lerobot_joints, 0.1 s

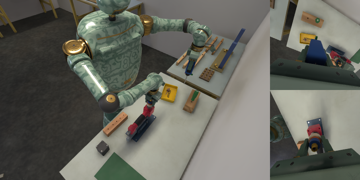R joints 75 8 -96 100 -140 103 -39, 343 27 203, -1 -1 -100, 99 17 -1, 42. L joints 79 64 -62 117 -139 134 24, 393 314 392, 2 0 -100, 39 -92 0, 42. Torso joints 464. Base. Camera 682 -433 968, -48 45 -75, 67 74 2
{"right_j1.pos": 75.0, "right_j2.pos": 8.4, "right_j3.pos": -96.1, "right_j4.pos": 99.8, "right_j5.pos": -139.9, "right_j6.pos": 102.6, "right_j7.pos": -38.7, "right_grip.pos": 38, "left_j1.pos": 78.6, "left_j2.pos": 64.1, "left_j3.pos": -62.3, "left_j4.pos": 116.9, "left_j5.pos": -139.3, "left_j6.pos": 133.9, "left_j7.pos": 24.2, "left_grip.pos": 38, "t1.pos": 464.1, "forward.pos": 0.0, "left.pos": 0.0, "turn_left.pos": 0.0}

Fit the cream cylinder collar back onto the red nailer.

{"right_j1.pos": 74.4, "right_j2.pos": 8.5, "right_j3.pos": -96.5, "right_j4.pos": 99.6, "right_j5.pos": -140.2, "right_j6.pos": 102.0, "right_j7.pos": -38.5, "right_grip.pos": 34, "left_j1.pos": 78.7, "left_j2.pos": 64.1, "left_j3.pos": -62.3, "left_j4.pos": 116.9, "left_j5.pos": -139.3, "left_j6.pos": 134.1, "left_j7.pos": 24.2, "left_grip.pos": 29, "t1.pos": 464.1, "forward.pos": 0.2, "left.pos": -0.2, "turn_left.pos": 0.0}
